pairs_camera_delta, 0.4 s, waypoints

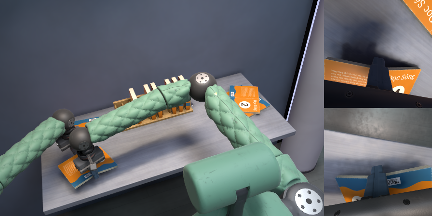R -273 276 1260, 12 78 62, -75 48 -46, 0. L -383 197 1360, 4 72 69, 75 -48 45, 0. Base. Camera 1067, -8 -75 -66

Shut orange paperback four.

R: position x=-5 y=-34 z=-27 rotation rx=+0.4 ry=-0.2 rz=+0.3 | L: position x=-2 y=-31 z=-28 rotation rx=-0.4 ry=+0.3 rz=-0.2 | base forward=+0 left=+0 turn_left=+0.0
